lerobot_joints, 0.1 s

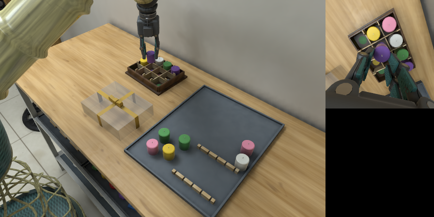R joints 128 13 44 91 -47 -61 -3, 784 6 117, 0 1 -100, 80 -60 -1, 36. Torso joints 540. Base. Camera 307 -778 675, 40 60 -69, 81 -58 -3
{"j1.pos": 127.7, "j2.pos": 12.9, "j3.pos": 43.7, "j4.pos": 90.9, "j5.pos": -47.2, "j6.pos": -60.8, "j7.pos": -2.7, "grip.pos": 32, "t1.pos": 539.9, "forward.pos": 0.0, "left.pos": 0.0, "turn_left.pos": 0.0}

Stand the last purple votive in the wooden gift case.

{"j1.pos": 127.3, "j2.pos": 12.7, "j3.pos": 43.3, "j4.pos": 91.2, "j5.pos": -47.5, "j6.pos": -59.9, "j7.pos": -2.5, "grip.pos": 0, "t1.pos": 539.8, "forward.pos": 0.2, "left.pos": 0.1, "turn_left.pos": 0.0}
